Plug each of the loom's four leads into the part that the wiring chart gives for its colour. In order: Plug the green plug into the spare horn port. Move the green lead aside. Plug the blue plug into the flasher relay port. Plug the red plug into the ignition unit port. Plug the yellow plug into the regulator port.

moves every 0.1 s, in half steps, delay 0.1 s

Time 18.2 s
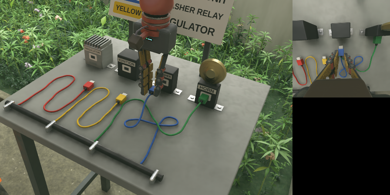C538 R511617405500600500586500449018e458475352

R513496513
R516496518
R512498517
R510496513
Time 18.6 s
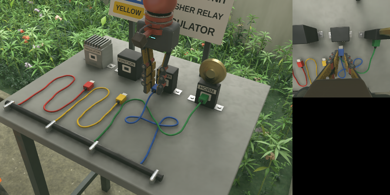C538 R513617408500600500586500449018e460477353

R507496511
R507494511
R505496509
R507496511
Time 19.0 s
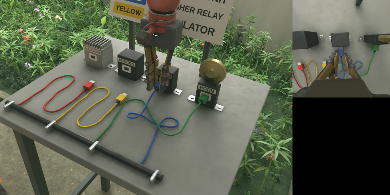C538 R515617411500600500586500449018e460478354

R508496512501498498500
R510496516
R512496517
R512496520504500498500
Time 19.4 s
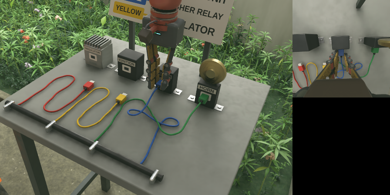C538 R516617412499600499587500450018e461480356

R513496521505500497500
hold
R511494515
hold
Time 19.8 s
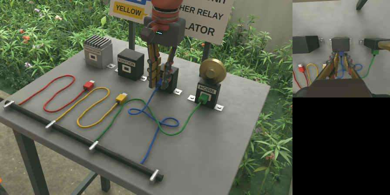C538 R516617413499600499587500450018e462481357

hold
R502494501
R495496491504502498500
hold
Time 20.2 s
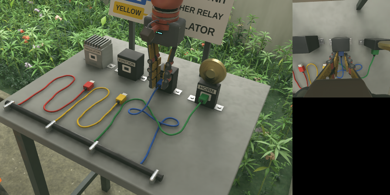C538 R516617413500600499587500450018e461481356

R495496493
hold
hold
hold
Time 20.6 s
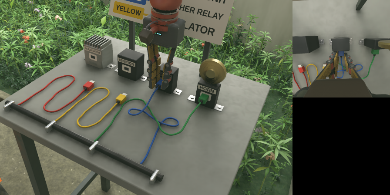C538 R516618413500600501586500450018e461479355

R498496496500500500500
hold
hold
hold
R498496496500500500511
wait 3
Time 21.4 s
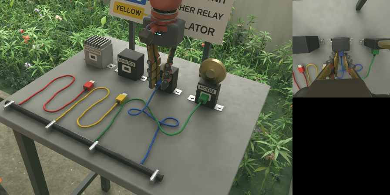C538 R516618413500600501586500450020e461479355

hold
hold
R497490497500500500510
R490474490
